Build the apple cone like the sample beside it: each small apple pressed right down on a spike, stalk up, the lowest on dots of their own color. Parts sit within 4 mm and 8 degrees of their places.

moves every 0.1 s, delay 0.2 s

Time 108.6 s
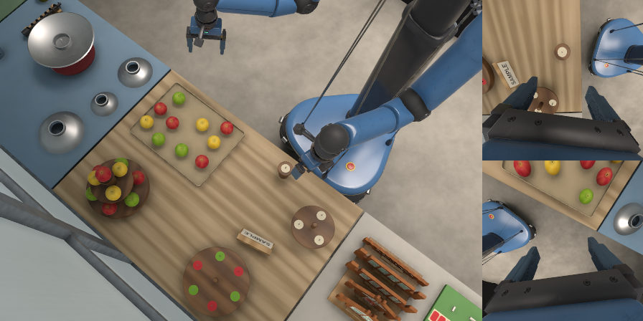C571 R469794449493600493400493504094e548758473 L549794346488599502582509557094e622762381

hold
B501500501
B505502504
B511504508
B516506513
B520507516
B524508520
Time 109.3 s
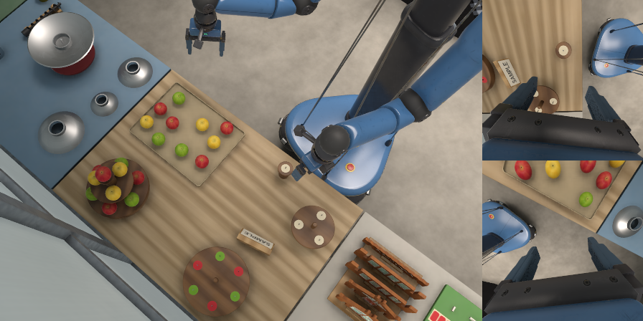C571 R469794446493600493400493503094e546758470 L549793344488599502581509558094e622762379

B528510522
B530511524
B532512526
B533512527
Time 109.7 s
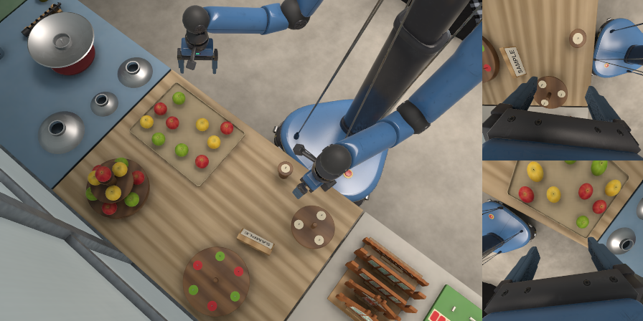C571 R462794427494600493400493497094e539758456 L549794329488599501577509563094e620762370

B533512527
B533512527
B532512527
B530511525
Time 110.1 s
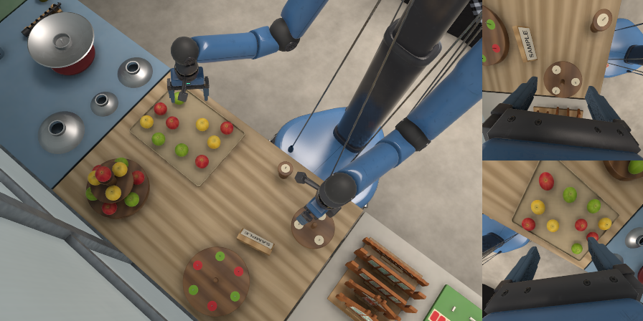C571 R456794400494600492401493489094e530758436 L551794310488599500572509569094e618762357

B527510522
B524508519
B520507516
B515505513
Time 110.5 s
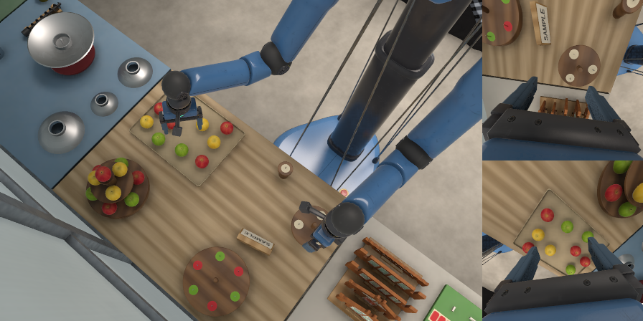C571 R453794375495600492402493481094e524758416 L554794292488599500566508574094e617762344

B511504509
B506502505
hold
hold
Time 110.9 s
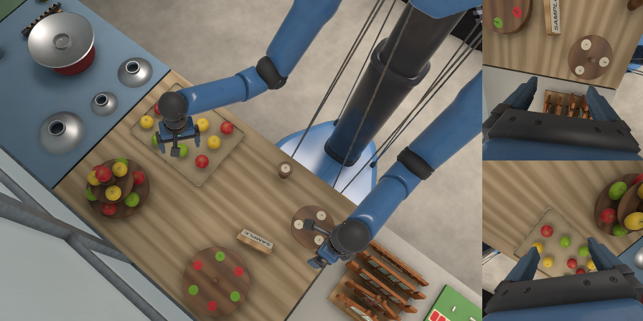C571 R452794361495600492403493477094e521758405 L556794283488599499563508577094e617762337

hold
hold
hold
hold
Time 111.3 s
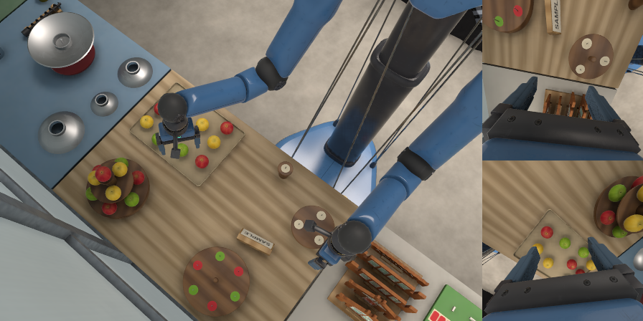C571 R452794361495600492403493477094e521758405 L556794283488599499563509577094e617762337

R498498505497504501467 L500495504501496503460
R496496512494509502500 L500489510503491507460
R495494517491512502500 L500485514504487510460
R495493519490514502500 L500483515504486511500
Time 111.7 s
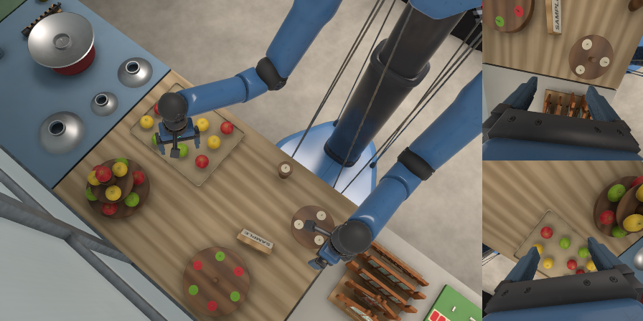C571 R451794362494599490402492479094e521759406 L556793283486599499561509579094e618762338

R494494519490515503500 L499482515504486511500
R493494518490514503500 L499483515505486511460
R493494518489514502500 L499484514505485511472
R492494518489515503500 L499483513504485512500
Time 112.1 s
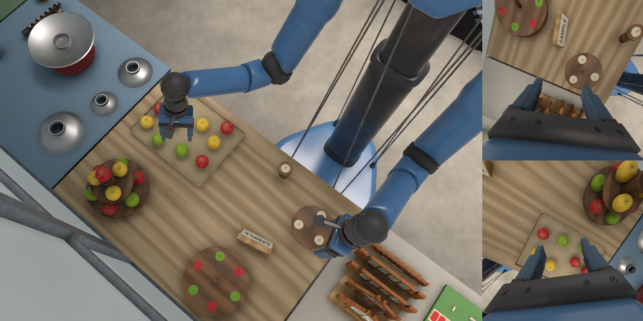C571 R449791369487597478401487501061e525761412 L556786290471596500542513590069e623764342

R493494519490515503500 L500483513504486512500
R493493520490514503500 L500482514505486511500
R493493520490514503500 L500482514505486511500
R493493519490515502500 L500483514504485511500
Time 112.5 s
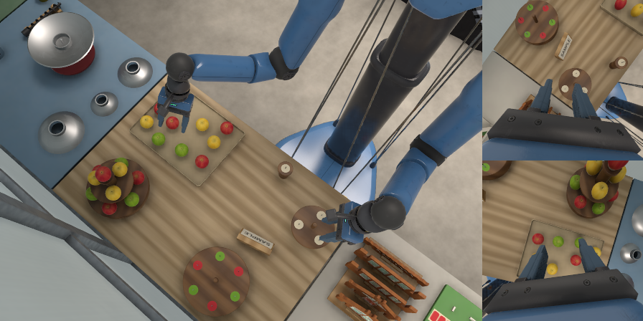C571 R445789377477591466404486525061e531763417 L556779295454589498519512598041e629765349

R492493519490515502500 L500483513504485511500
R492493520490514503500 L500482512504486511500
R492493520490514503500 L500484511504488510500
R492493520490515503500 L500487509503490509500
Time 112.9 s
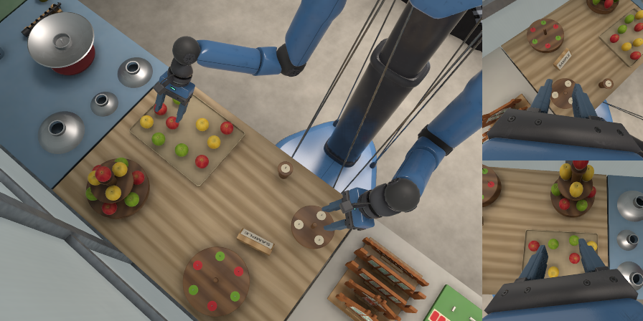C571 R442786386466585459413488548061e536764421 L556771302441580492494506600041e636765357

R492493520490515503500 L500492505502494505500
R493493520490514503500
R493494518491512503500
R494496514493510502500
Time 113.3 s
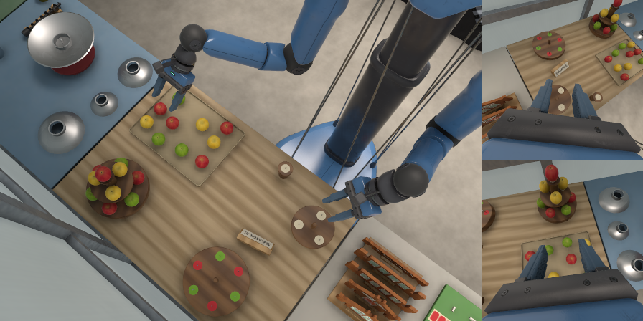C571 R438783395453576455427494568061e541765423 L556765305433573486479500598041e642765362

R496497508496506501500
hold
hold
R501500500
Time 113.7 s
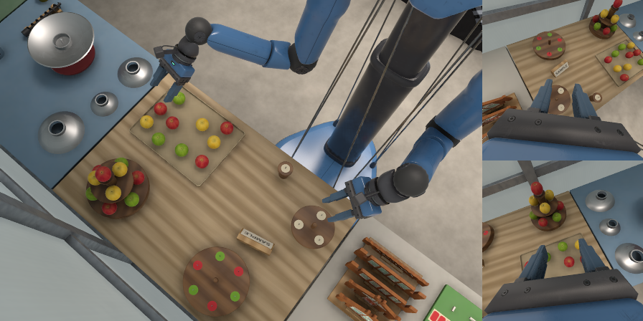C571 R436781401444570455437500578061e545765423 L556765305433573486479500598041e642765362

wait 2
R500501500 L500501500
R500505500e500505500 L500505500e501505501
R500511500e500512500 L500511501e501512501
R500517500e500518500 L500517501e500518500
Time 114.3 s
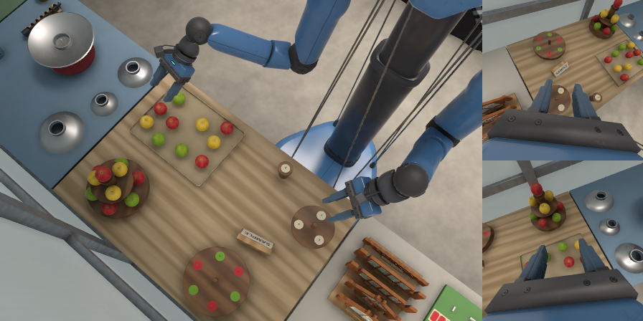C571 R436781401444570455437500578061e545765423 L556765305433573486479500598041e642765362

R500521500e501520500 L500521500e501520501
R500525500e502521500 L500525500e503520503
R500524500e502520500 L500525500e503520503
R500521500e501520500 L500522500e501520501
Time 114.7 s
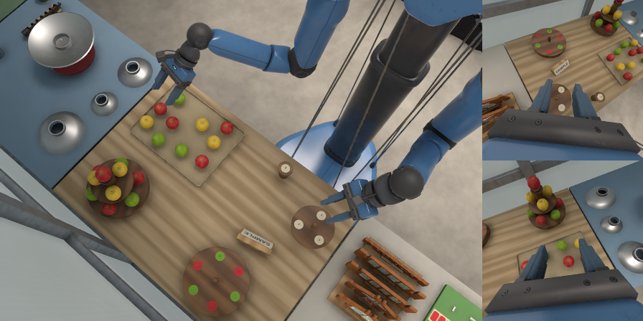C571 R436788401444570455437500578061e545772423 L556773305433573486479500598041e642772362

R500518500e500520500 L501518500e500520500
R500519500e500520500 L501518500e500520500
R500520500e501520500 L500519500e500520500
R500519500e500520500 L500519500e500520500
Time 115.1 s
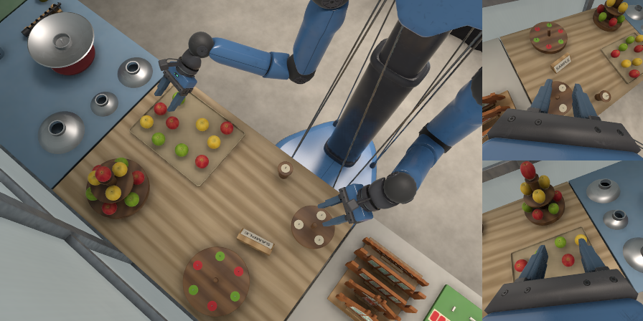C571 R436798401444570455437500578061e545781423 L556783305433573486479500598041e643780363

R500519500e500520500 L500519500e500520500
R500519500e501520500 L500520500e500520500
R500519500e500520500 L500519500e500520500
R500518500e500520500 L500518500e500520500
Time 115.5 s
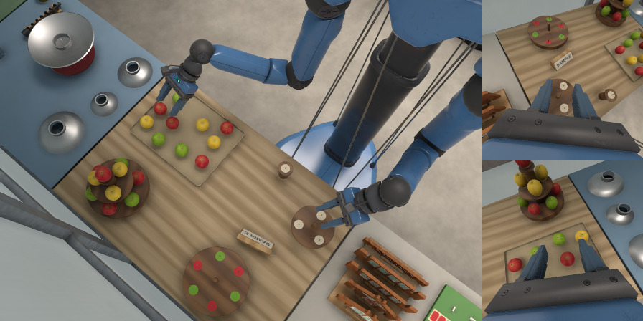C571 R436807401444570455437500578061e545790423 L556791305433573486479500598041e643789363

R500520500e501520500 L500520500e500520500
R500520500e501520500 L500521500e501520501
R500519500e501520500 L500519500e500520500
R500518501e500520500 L500518500e500520500
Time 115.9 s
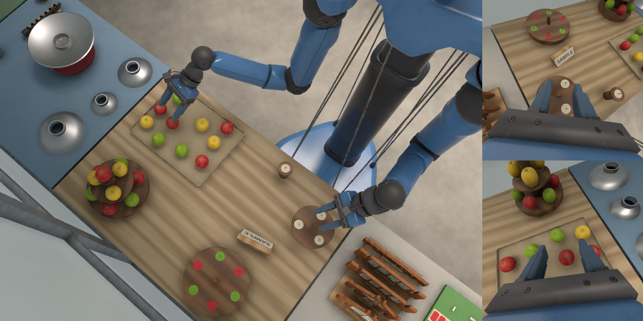C571 R436815401444570455437500578061e545798423 L556800305433573486479500598041e643798363

R500518501e500520500 L500518500e500520500
R500516500e499520500 L500515500e499520499
R500511500e499517500 L500510500e497518497
Re499509500 L500505500e498509498
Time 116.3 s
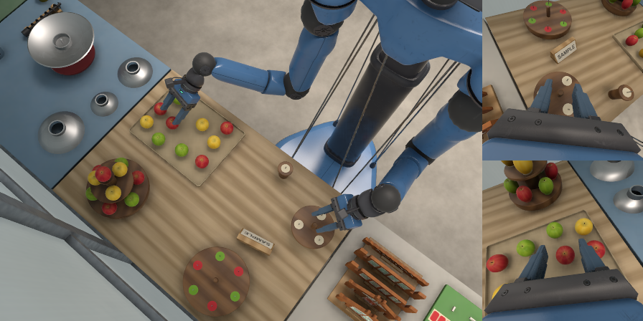C571 R436824401444570455437500578061e545807423 L556809305433573486479500598041e643807363

hold
hold
hold
hold
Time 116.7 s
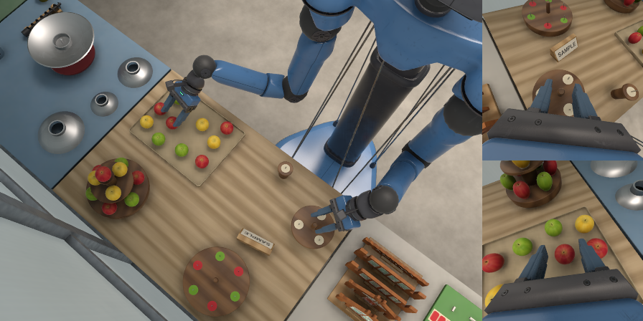C571 R436827401444570455437500578061e545811423 L556811305433573486479500598041e642811362

R500506499
R499512498500501500500
R498520498
R497525497
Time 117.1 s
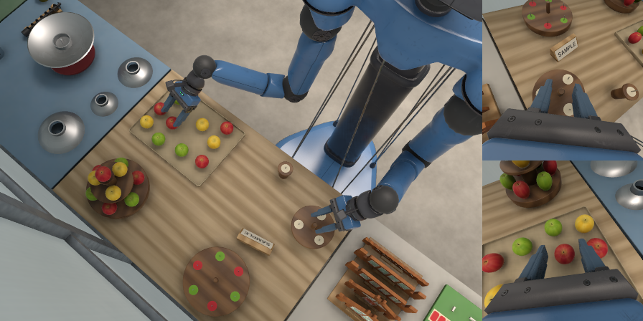C571 R436828401444570455437500578061e545811423 L556811305433573486479500598041e642811362

R497521497
R498514499
R499507500
hold
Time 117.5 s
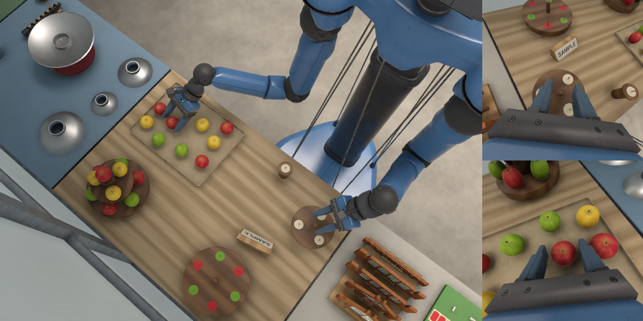C571 R435837400444570455438500578061e546811423 L556811305433573486479500598041e642811362

hold
R500500500500500500480
hold
hold
hold
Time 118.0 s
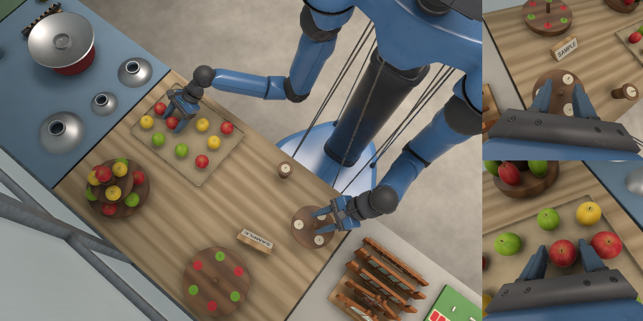C571 R435839400444570456438500578061e546811423 L556812305433573486479500598041e642811362

hold
hold
R500498500
R500492500
R501483498
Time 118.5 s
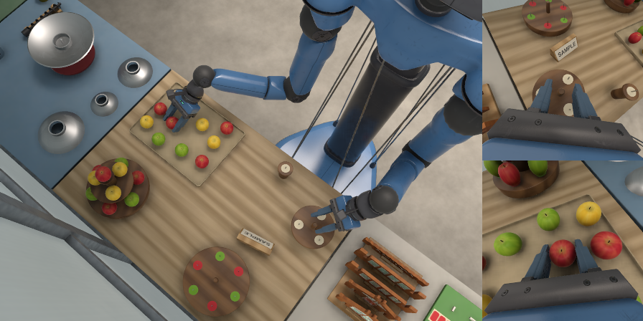C571 R435839400444570456438500578047e546811423 L556812305433573486479500598041e642811362

R503471490500498500500
R505462480500496500500
R508464468500495500500
R511471458499494500500
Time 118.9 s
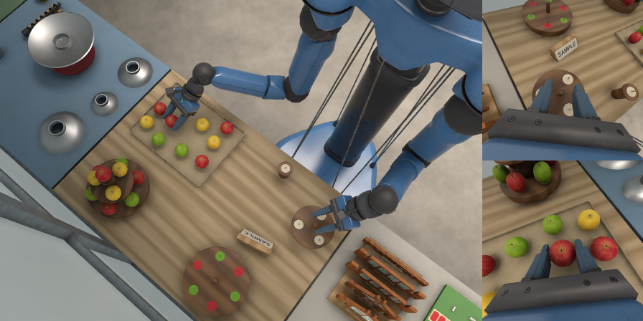C571 R435831398444570455437500578047e545811423 L556812305433573486479500598041e642811362

R512480451499492500500
R513487448500491500500
R514493447500492500500
R514497447499492500500
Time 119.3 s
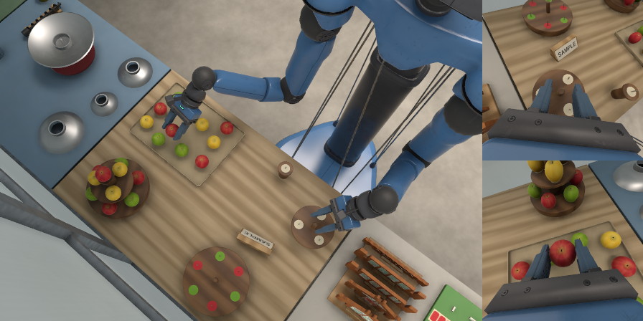C571 R439819381448570450430500572047e542811421 L556812305433573486479500598041e642811362

R514499447499492500500
R514499447500492500500
R514500447500493500500
R514500447499493500500
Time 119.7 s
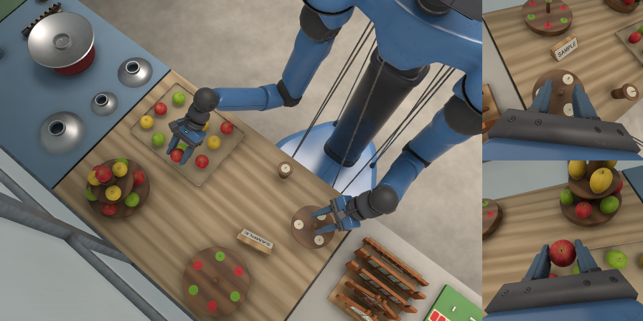C571 R446817357455569444422500563047e539811418 L556812305433573486479500598041e642811362

R514500447499493500500
R514500448500493500500
R513499448500493500500
R513499448500494500500
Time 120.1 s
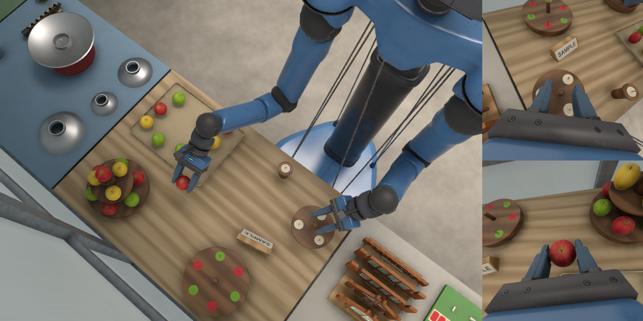C571 R452817334461569440416500554047e534809411 L556812305433573486479500598041e642811362

R514499448500494500500
R514499448499494500500
R513499448499494500500
R513499448500495500500
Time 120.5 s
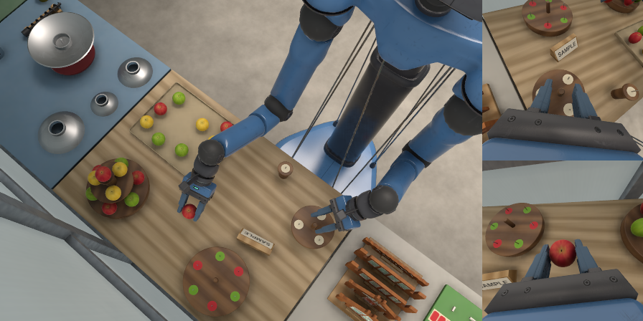C571 R458817310467570437411499546047e529806400 L556812305433573486479500598041e642811362

R513499448500495500500
R514500448500495500500
R513500448499495500500
R513500448499495500500
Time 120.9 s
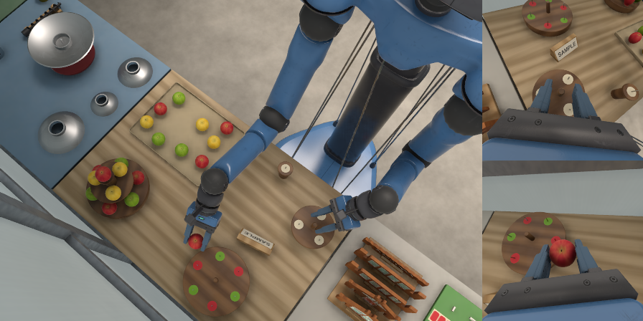C571 R464817287472570434408500538047e525800387 L556812305433573486479500598041e642811362

R513501448500496500500
R512502449500496500500
R512505451500496500500
R511507455500496500500
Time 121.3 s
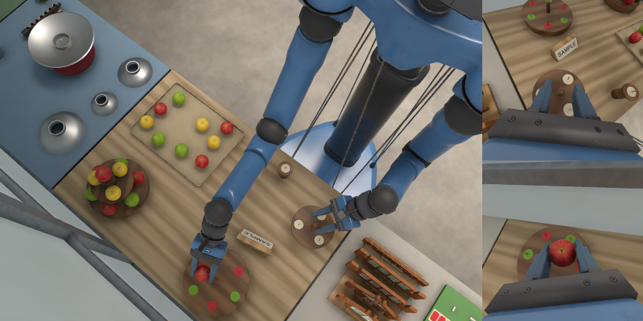C571 R470817264477570432405500532047e522790372 L556812305433573486479500598041e642811362

R507509468
R504510483499499500500
R500506495
R499501500
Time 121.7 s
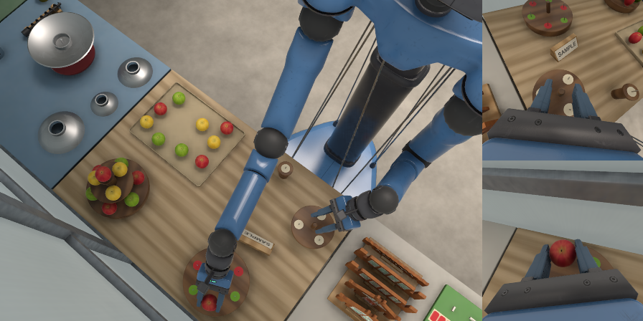C571 R475821244481570431404500526047e520776357 L556812305433573486479500598041e642811362

hold
hold
R499509501
R499518501
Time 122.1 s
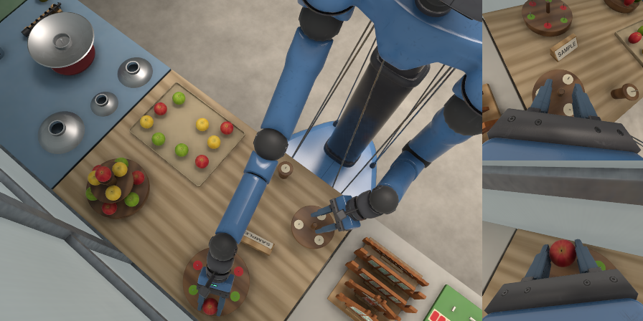C571 R475822243481569430403500526047e520774356 L556812305433573486479500598041e642811362

R499520501
R500519501
R500519500
R499519499
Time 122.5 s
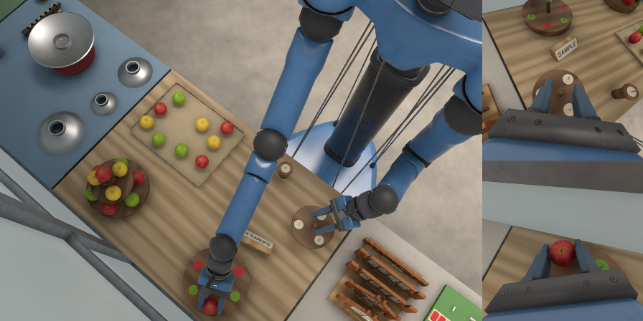C571 R475828243481569431403500526047e519773355 L556812305433573486479500598041e642811362

R499517500
R499519501
R498516500503500499504
R499511501
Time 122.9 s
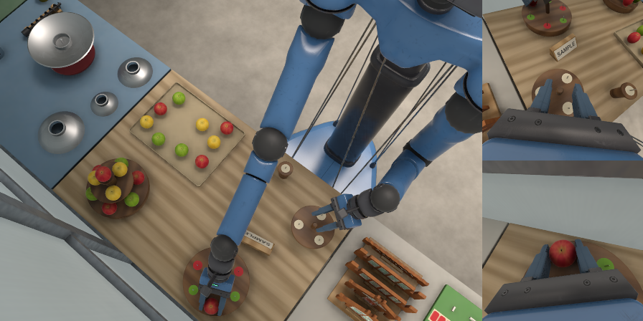C571 R475832243481568429403500526048e518767352 L556811307433573486479500598041e642811362

R499504501
R499497502
R499496501
hold
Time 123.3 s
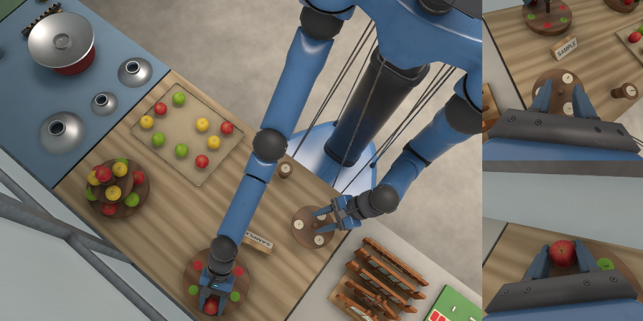C571 R475833243481569430403500526048e519771354 L556812305433573486479500598041e642811362

hold
hold
hold
hold
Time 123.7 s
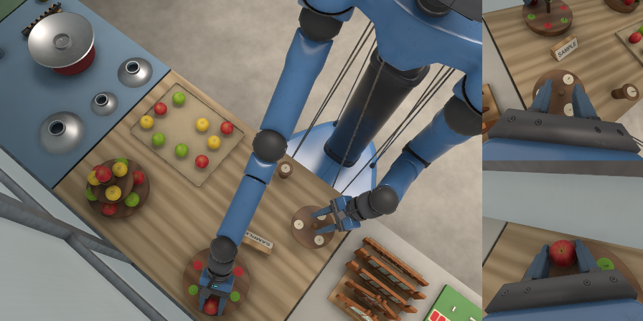C571 R475833243481570431404500526048e519771354 L556812305433573486479500598041e642811362

R500498501
R500500501499500500513
hold
hold
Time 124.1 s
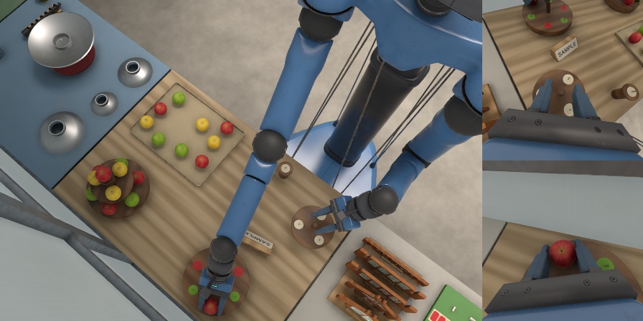C571 R475833243481570431404500526048e519771354 L556812305433573486479500598041e642811362

hold
R500499500
R500492500
R500484502
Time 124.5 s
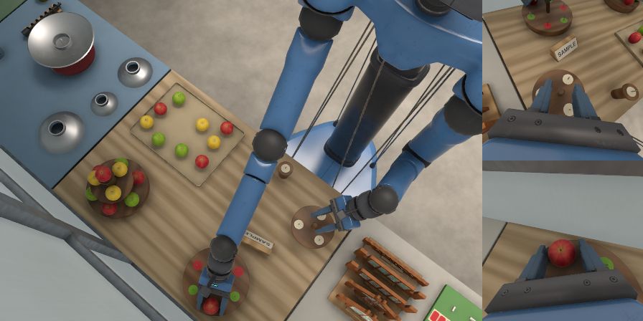C571 R475833244481569430404500526061e519771354 L556812305433573486479500598041e642811362

R498474509500501500500
R496467517500502500500
R493473530500503500500
R491485543500504500500
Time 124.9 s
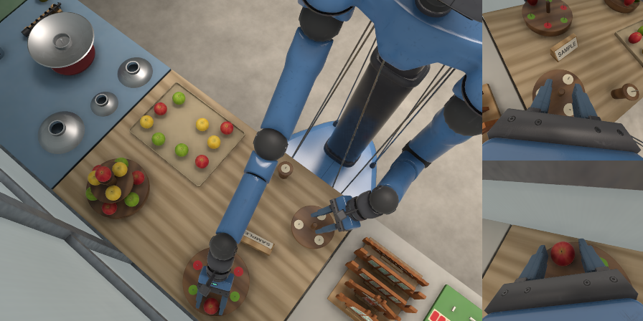C571 R475826245480569431404500527061e520776358 L556812305433573486479500598041e642811362

R489494551500504500500
R488499553500504500500
R488501554500504500500
R488501554500504500500
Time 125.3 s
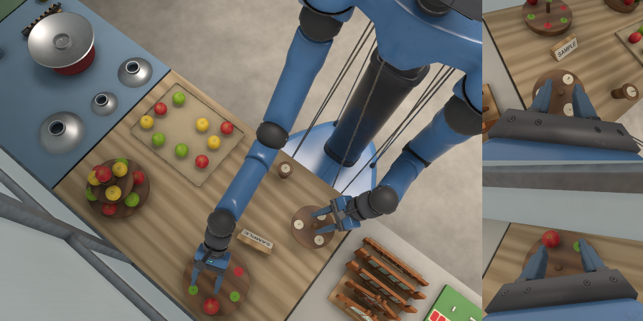C571 R471818262477569432405500532061e523790371 L556812305433573486479500598041e642811362

R488500553500505500500
R488501553501505500500
R488501553501504500500
R488501553500504499500
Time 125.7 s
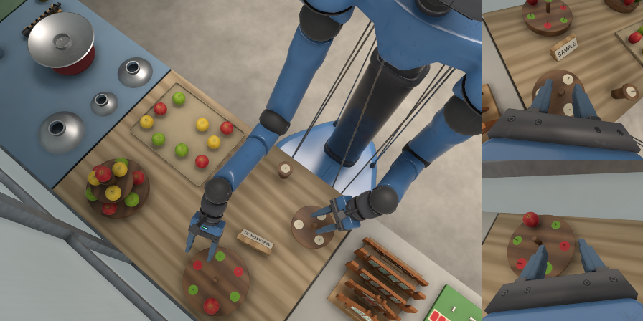C571 R466818286472569433408500538061e526801387 L556812305433573486479500598041e642811362

R488501553500504499500
R488501554500505500500
R488501553500505500500
R488500553501504500500
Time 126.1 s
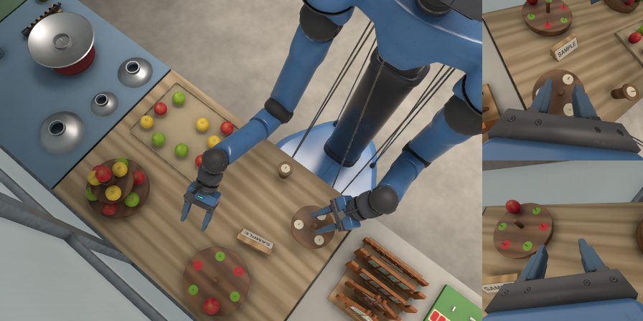C571 R461818309468569435410500544061e530806401 L556812305433573486479500598041e642811362

R488500553501504500500
R488501553500505500500
R488501553500505500500
R488501554500504500500
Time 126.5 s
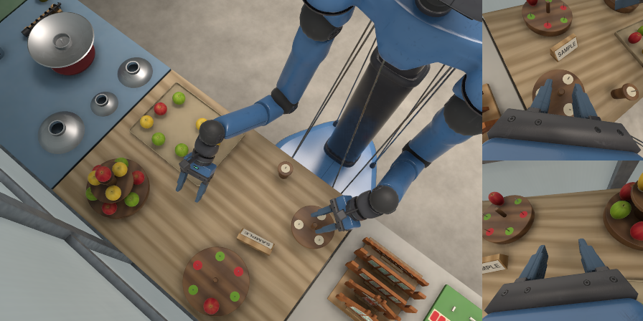C571 R456818332464570438413500550061e536810412 L556812305433573486479500598041e642811362

R488501553500504500500
R488501553501505500500
R489507549501505500500
R490516544500504500500
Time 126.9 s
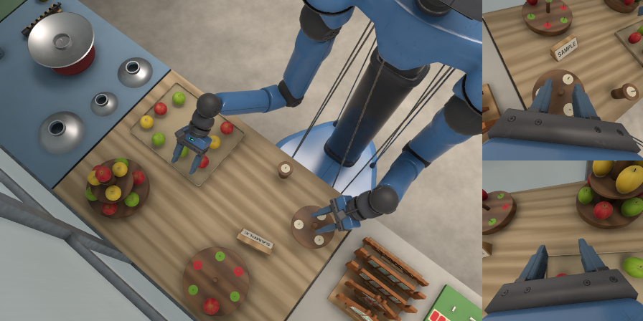C571 R450818356460569440417501556061e541811419 L556812305433573486479500598041e642811362

R493521530500503500500
R496519514
R499513504501502500500
hold
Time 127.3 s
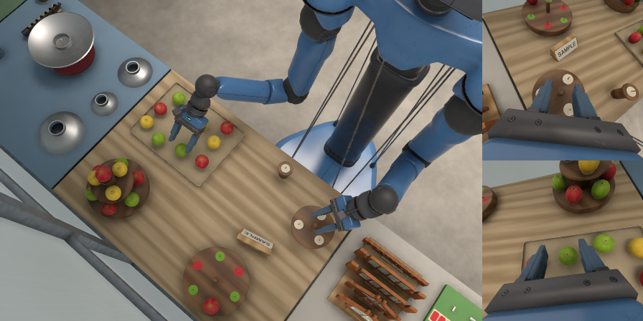C571 R446824374457569442420501560061e545811422 L556812305433573486479500598041e642811362

hold
hold
R499505499
R498511498
